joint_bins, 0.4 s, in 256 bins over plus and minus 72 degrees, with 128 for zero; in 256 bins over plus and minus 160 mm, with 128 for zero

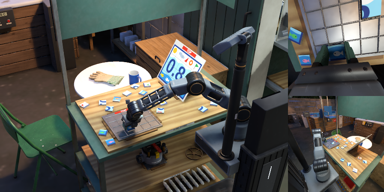R joints -67 49 72 -32 52 85, 371 519 74, 45 -1 -89, 0 -100 1, 45. Torso joints 493. Base. Camera -1133 1214 1419, 73 -38 -57, -47 -88 -1

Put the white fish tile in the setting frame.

128 129 128 127 127 129 98 128 128 128 128
